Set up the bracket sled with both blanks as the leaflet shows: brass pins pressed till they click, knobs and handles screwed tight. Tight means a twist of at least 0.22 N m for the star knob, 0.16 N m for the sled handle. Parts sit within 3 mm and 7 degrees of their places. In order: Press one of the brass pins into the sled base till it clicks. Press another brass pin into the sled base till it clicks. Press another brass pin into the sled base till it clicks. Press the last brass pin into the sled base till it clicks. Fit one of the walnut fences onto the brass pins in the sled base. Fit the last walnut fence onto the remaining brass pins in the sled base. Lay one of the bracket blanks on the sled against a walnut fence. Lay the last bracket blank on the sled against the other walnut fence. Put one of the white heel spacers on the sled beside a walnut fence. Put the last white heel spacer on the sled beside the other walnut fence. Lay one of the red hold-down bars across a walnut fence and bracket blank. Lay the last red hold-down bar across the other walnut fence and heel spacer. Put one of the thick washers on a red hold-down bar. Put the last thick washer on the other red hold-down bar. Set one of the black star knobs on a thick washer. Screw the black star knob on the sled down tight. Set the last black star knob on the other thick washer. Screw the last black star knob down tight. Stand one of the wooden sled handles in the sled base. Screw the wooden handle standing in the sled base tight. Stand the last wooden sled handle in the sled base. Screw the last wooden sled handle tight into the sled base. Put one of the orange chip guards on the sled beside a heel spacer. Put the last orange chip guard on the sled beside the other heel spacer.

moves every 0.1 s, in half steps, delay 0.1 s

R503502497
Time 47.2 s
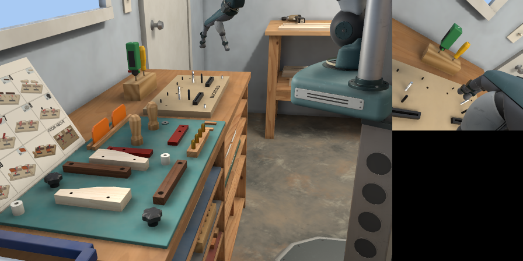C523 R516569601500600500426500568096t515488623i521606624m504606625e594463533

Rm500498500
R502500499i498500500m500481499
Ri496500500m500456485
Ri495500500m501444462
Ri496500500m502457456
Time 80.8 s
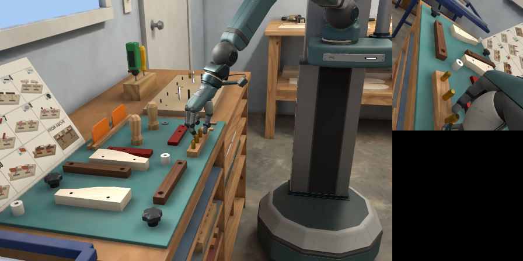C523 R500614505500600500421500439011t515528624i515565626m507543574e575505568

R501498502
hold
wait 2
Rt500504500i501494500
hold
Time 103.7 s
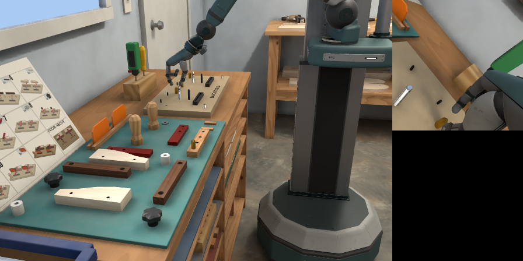C523 R478607617495600501400494503010t515529624i515565626m506543572e568491617

R499496498t500499500i500501500
R496474487500496500500
R491452467500494500500
R485458438499488498500
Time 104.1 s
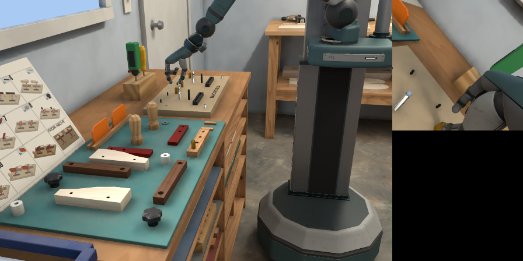C523 R477603615495600501400495501011t515528624i515565626m507543574e569490617

R482478407499484498500
R481492395499482498500
R484496392499482498500
R490498391500482500500
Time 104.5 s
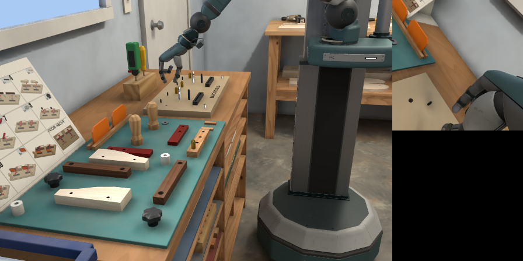C523 R473599596496600501401496489011t515528624i515566626m507543574e570489610

R493500388500482500500
R500500388499482498500
R502500389499482498500
R506500388500482500500
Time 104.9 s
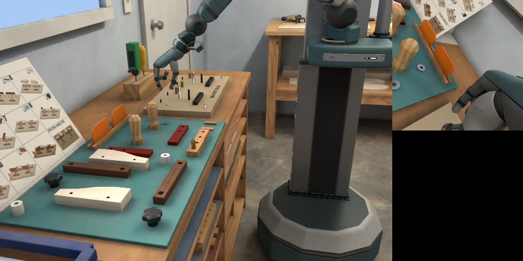C523 R471598572497600501403497475011t515528624i515566626m507543574e568493600

R510500389498484501500
R515500390499484498500
R517500391499482498500
R522500392500484500500
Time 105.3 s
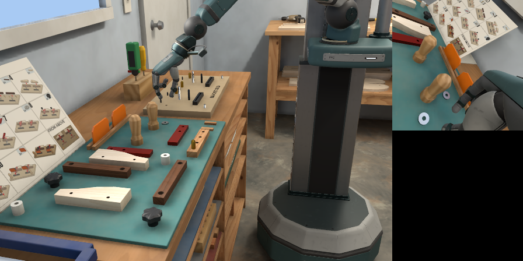C523 R473599548498600500407498463011t515528624i515566626m507543574e568497590

R526502391498484501500
R528502392500484500500
R532506393499484498500
R535508397500484500500
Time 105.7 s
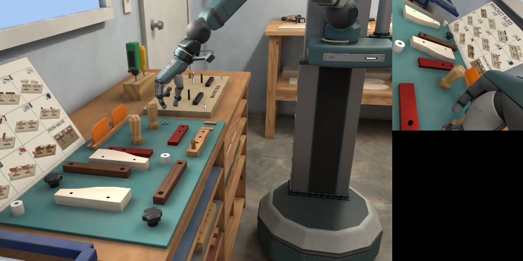C523 R478599525499600500413499451011t515528624i515566626m507543574e569502580

R540510397500484500500
R542512399500484500500
R545514402500484500500
R544514411500486500500
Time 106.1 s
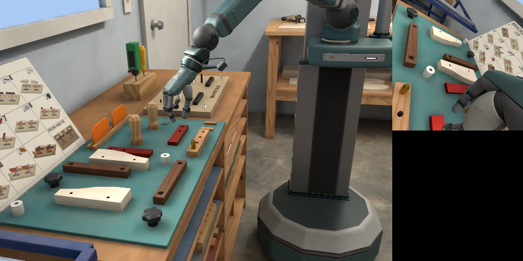C523 R486601506499600500419500442011t515528624i515566626m507543574e571508570

R541514422499488498500
R533512439500492500500
R527508455500494500500
R516504477500496500500
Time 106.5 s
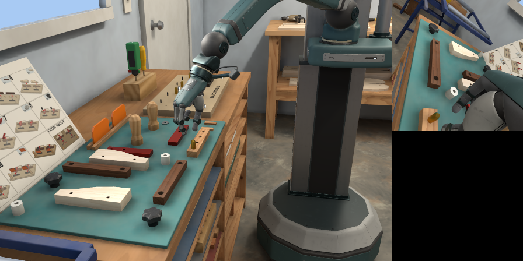C523 R494605488500600501425501434011t515528624i515566626m507543574e574514563

R506500492
hold
hold
R499520498
R499540498498502501500
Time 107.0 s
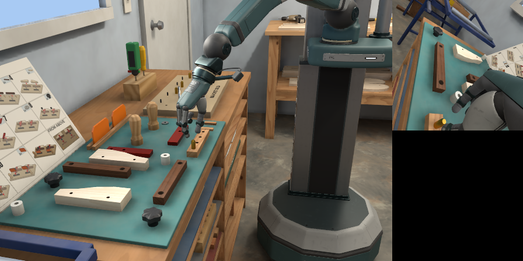C523 R496605486500600501426500433011t515528624i515566626m507543574e574515561

R499542498
R500532500
R502518499
R500506500
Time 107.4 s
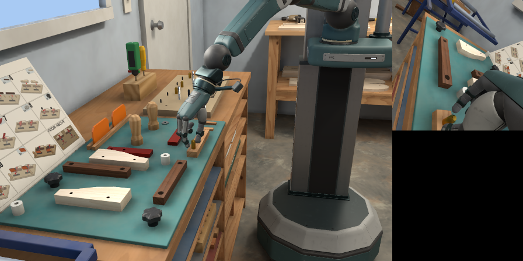C523 R496613486500600500425500434011t515528624i515566626m507543574e573520560

hold
hold
Rt500505500i500494500
hold
Ri501494500
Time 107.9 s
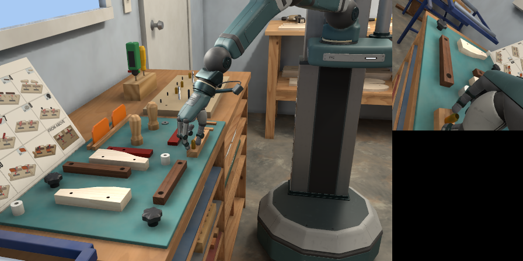C523 R496614486500600500425500434011t515528624i515566626m507543574e573520560

Rt500504500i501493500
Rt500504500i501494500
Rt500504500i501494500
Rt500503499i501495498
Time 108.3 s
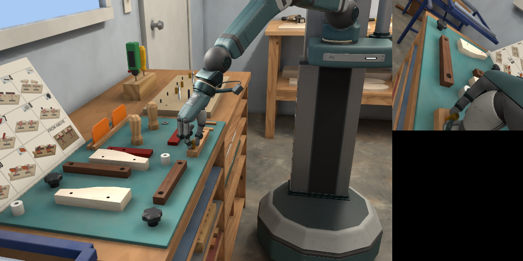C523 R496613486500600500425500434002t515533624i516558626m507543574e573520560

Rt501509496i502489495m500500498
Rt502516494i503483492m500500497
Rt502517494m500500497
Ri502485494m500500497
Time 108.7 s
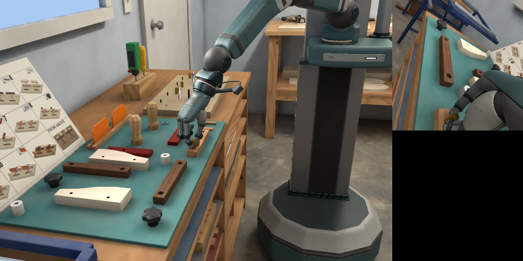C523 R496614486500600500425500434001t515534624i517556625m507543573e573520560

Rm500500497
Rm500500497
Rt504516495m500500497
hold
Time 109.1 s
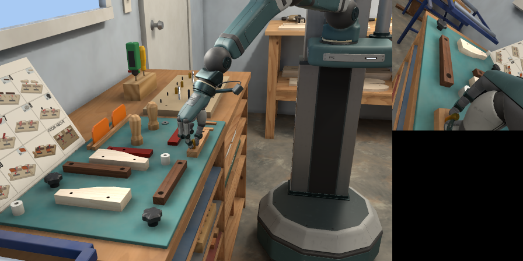C523 R496614486500600500425500434000t514534624i517555625m507543569e573520560

R501494502m500500497
R496470507
R487448520500504500500
R474448547500508500500m500501498
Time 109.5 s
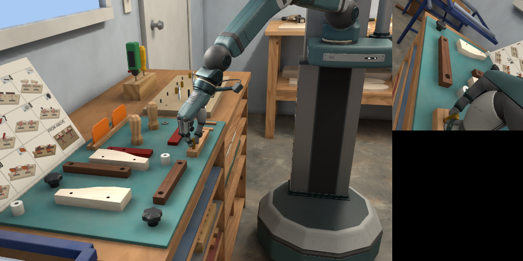C523 R495611486500600500425500434000t515535624i517556625m507544566e573518561

R460460571500512500500
R455474583500514500500
R456480587500514500500
R459484590500516500500
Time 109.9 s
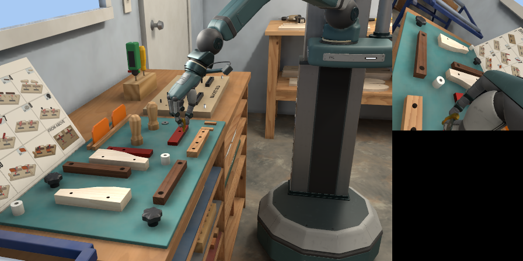C523 R488602500499600499420499440000t515535624i517556625m507545564e572510568

R460488594500516500500
R462492596500516500500
R464494595500516500500
R467498597500514500500
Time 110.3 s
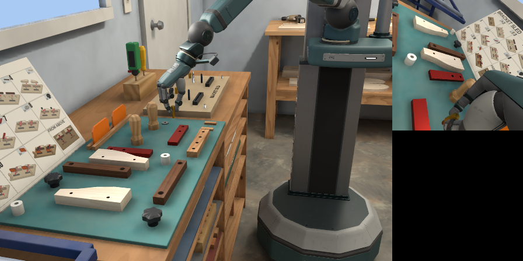C523 R480599520499600499413499450000t515535624i517556625m507545564e570504577

R470498600502514499500
R474500601500516500500
R476504600500516500500t504516494m500501499
R480508599500516500500
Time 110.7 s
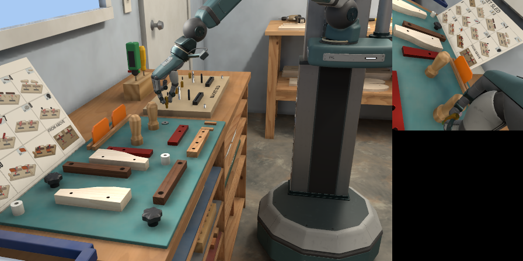C523 R473599541499600499408498461000t515535624i517556625m507545564e568500586

R484512600500516500500
R488518599500516500500
R490524596501514502500
R493528585501512502500
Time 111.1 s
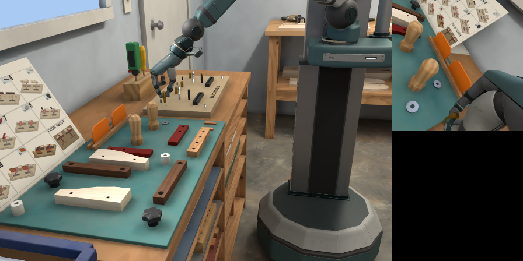C523 R470602563499600499404498473001t515535624i517556625m507546563e566498595

R496526574500512500500
R498522559500510500500
R498516544500506500500
R501510525
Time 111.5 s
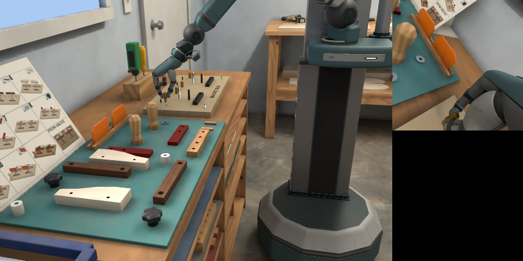C523 R469607578498600499402497482001t515535624i517556625m507546563e564498601

R501502510
R501500502500500500500
hold
hold
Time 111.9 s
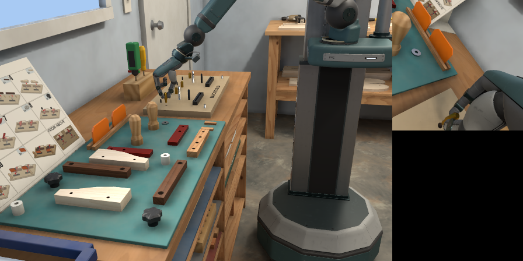C523 R469609581498600499401498483001t515535624i517556625m507546563e564498602

R501504502501500502500
R501510502501498504500
R501508502
hold
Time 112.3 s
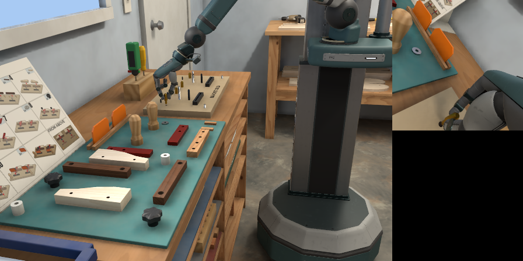C523 R469610582496600500402496482001t515535624i517556625m507546563e563499602

hold
R500500500t505519493i503482492
R500504500t505524491i504478490
R500510500t505524490i503477489
R500512500t505524490i503476489
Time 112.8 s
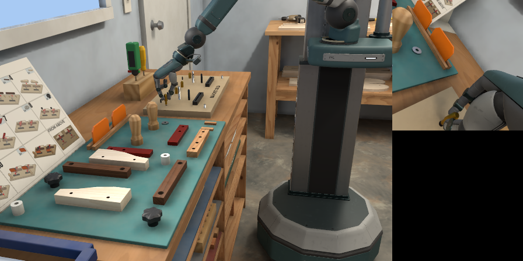C523 R469610582496600500402496482000t516535624i518556625m507546563e563499602

R502510499
R502510499
R500512500
R500514500500500500500
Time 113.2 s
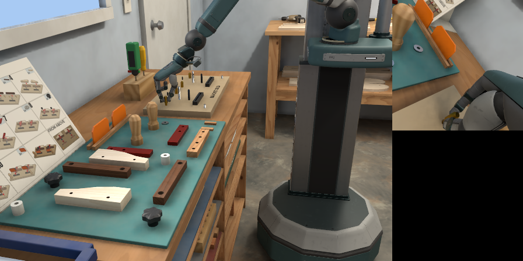C523 R470612582496600500402496482000t517536623i516556626m507546563e562500602

R502516499
R502518499
R502520499500500500500
R502522499t502523490
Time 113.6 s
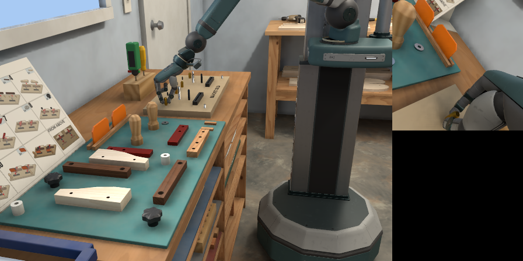C523 R469614582495600500402495482000t518536623i516556626m507546563e562502602

R502526499
hold
hold
hold
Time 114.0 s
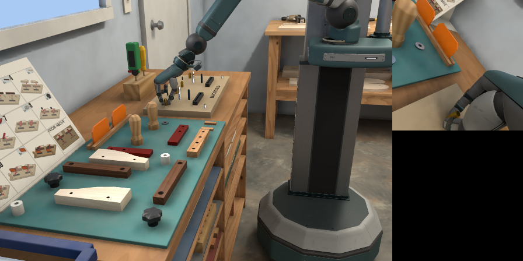C523 R469615582495600499402495482000t518536623i516556625m507546563e561502602

R502508499t500512496i502487495
R502502499t500501500i500499500
R502502499t500498500i500502500
Rt500496500i499504500
Rt500494500i500507499m500500502
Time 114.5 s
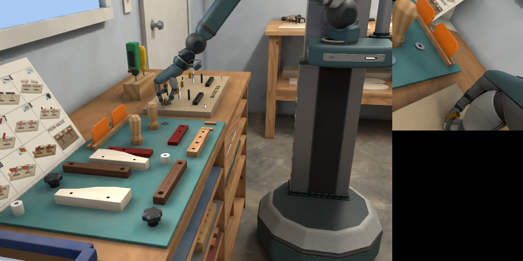C523 R469615582495600499402495482002t517534624i516558626m507546563e562502602

R500500500t499493500i500507499m500498507
Rt498495501i499505500m500499505
R500498500t498496501i499502500m500499507
R500486500t499501501m500500505
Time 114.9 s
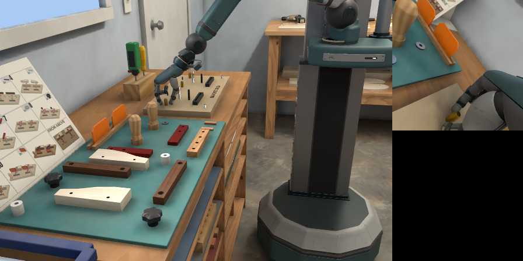C523 R470615582496600500402495482010t517529624i516564625m507544567e562502602

R500474500t499502500i500499500m499499505
R500466500m499500502
R500466500m500500502
R500480500
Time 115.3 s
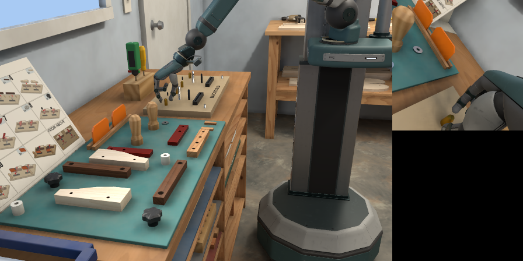C523 R470610582495600500402495482010t515529624i515565625m506543573e563499602

Rm500500501
R500500500
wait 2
Rt500496501i500506501m500500504
Rt500483503i499519503m499505523
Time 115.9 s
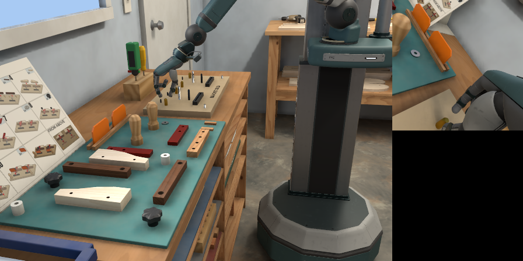C523 R470607582495600500402495482010t515529624i515565625m506543574e564497602

Rt500470501i505532501m498528544
Rt500466498i505530498m499551545
Rt500473496i506523496m500557528
Ri506512497m502534509
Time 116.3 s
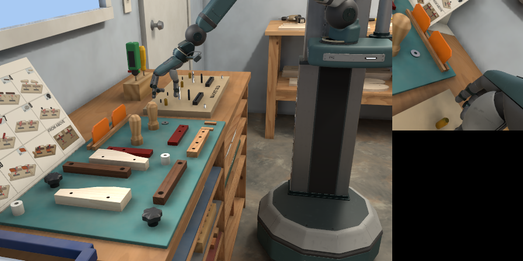C523 R470608582495600500402495482061t515504626i518594627m504566617e564497602

Rm502519500
hold
hold
hold
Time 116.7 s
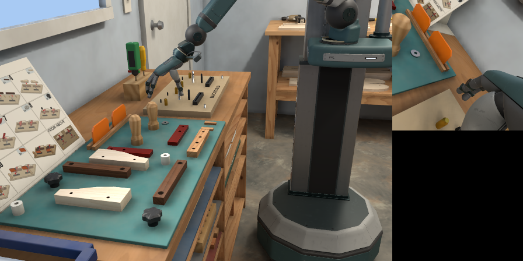C523 R470608582495600500402495482096t515488623i524605624m506604625e564497602

hold
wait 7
R508476512500502500500t500516502i500486501m500489500
R518456528500504500500t500517501i500485501m500488500
R534462553500508500500t500516501i500487500m500488500
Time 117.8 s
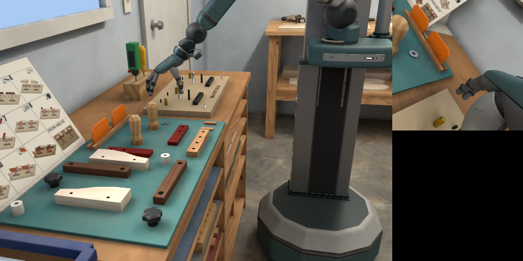C523 R470606583495600500402495483096t515490623i524603625m506604625e565496603

R548480574499512498500t500511500i500489500m500488500
R556492582499514498500t500514500i500488500m500488500
R561496583501514498500t500512500i500488500m500488500
R563498578501514496500t500505500i500495500m500488500
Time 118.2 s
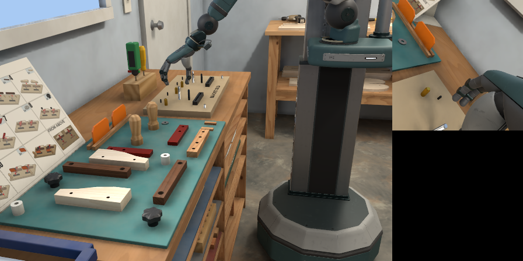C523 R482600599496600500400496492056t515512624i524582626m506586625e573486609

R565500577501514496500t500502500i500495500m500495500
R569500576501514498500t500502500m500495500
R572500573501514498500m500499500
R576502570499516498500t501511498i499494499m500495499
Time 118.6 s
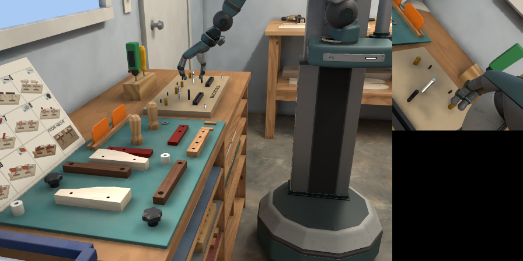C523 R497600615497600500400497503045t515517624i524576626m506577625e580479615

R577502568499516498500t500503500i500498500m500498500
R578502563501514498500t500499500i500501500m500499500
R579504559501514496500
R574506550501514496500i500502500
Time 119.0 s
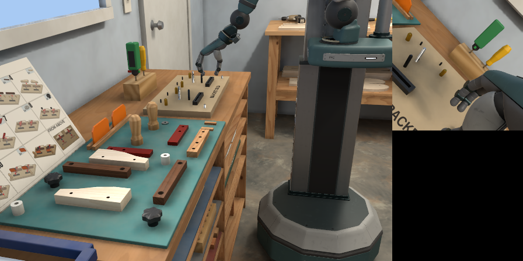C523 R514600628498600500401498514039t515520624i524574625m506575625e588473620

R566508542499512498500
R553506533499510498500
R540504524501506498500
R523504514
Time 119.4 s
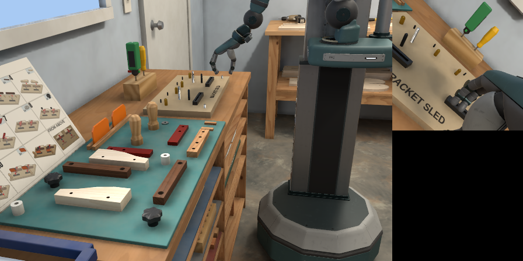C523 R527601635499600500403499523042t515518624i524575625m506575625e594470623

R506502507500502500500
hold
hold
hold
B503500500
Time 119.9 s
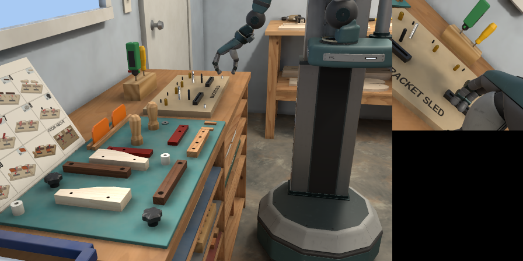C523 R529602637500600500403500524042t515518624i524575625m506575625e595470624

B508500500
B514500500
B521500500
B527500500
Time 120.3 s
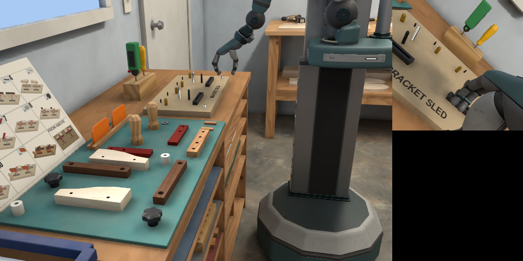C523 R528602633500600500403500524042t515518624i524575625m506575625e594470621

B532500499
B536500499
B542500499
B547500500
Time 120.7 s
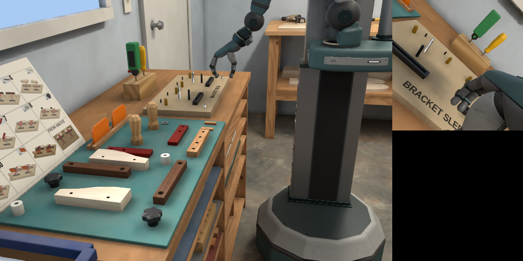C523 R525602620500600500403500524042t515518624i524575625m506575625e591470608

B552500499
B556500497
R504500470 B560500499
B563500500
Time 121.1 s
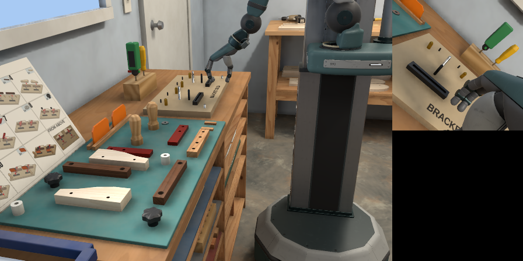C523 R521602603499600499403500524042t515518624i524575625m506575625e586470586

B566500499
B567500499
B569500499
B572500499
